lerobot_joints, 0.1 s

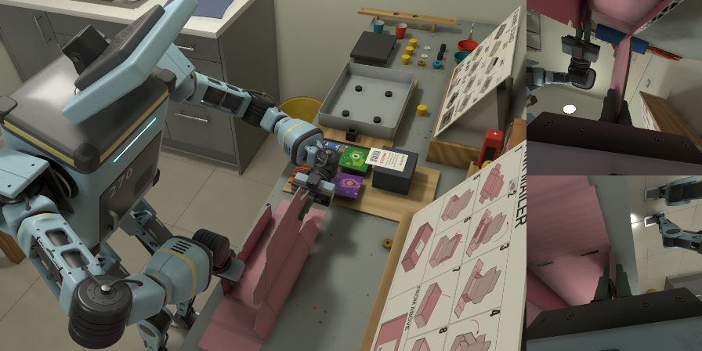R joints 111 29 -118 114 -103 52 -1, 396 -71 26, 1 23 -97, -100 2 -1, 8. L joints 62 39 -51 79 -33 62 -90, 521 109 150, -1 -100 1, 100 -1 -8, 2. Torso joints 446. Base. Camera 836 -634 1085, -35 63 -70, 91 42 -7
{"right_j1.pos": 111.3, "right_j2.pos": 29.3, "right_j3.pos": -117.6, "right_j4.pos": 114.1, "right_j5.pos": -102.9, "right_j6.pos": 51.8, "right_j7.pos": -1.2, "right_grip.pos": 8, "left_j1.pos": 62.5, "left_j2.pos": 38.7, "left_j3.pos": -50.8, "left_j4.pos": 79.2, "left_j5.pos": -33.4, "left_j6.pos": 62.1, "left_j7.pos": -90.3, "left_grip.pos": 2, "t1.pos": 446.0, "forward.pos": 0.0, "left.pos": 0.0, "turn_left.pos": 0.0}

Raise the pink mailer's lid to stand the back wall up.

{"right_j1.pos": 111.3, "right_j2.pos": 29.2, "right_j3.pos": -117.5, "right_j4.pos": 113.7, "right_j5.pos": -102.2, "right_j6.pos": 51.6, "right_j7.pos": -2.7, "right_grip.pos": 4, "left_j1.pos": 67.5, "left_j2.pos": 34.0, "left_j3.pos": -52.9, "left_j4.pos": 68.6, "left_j5.pos": -32.4, "left_j6.pos": 65.7, "left_j7.pos": -84.5, "left_grip.pos": 0, "t1.pos": 445.8, "forward.pos": -0.1, "left.pos": 0.0, "turn_left.pos": 0.0}
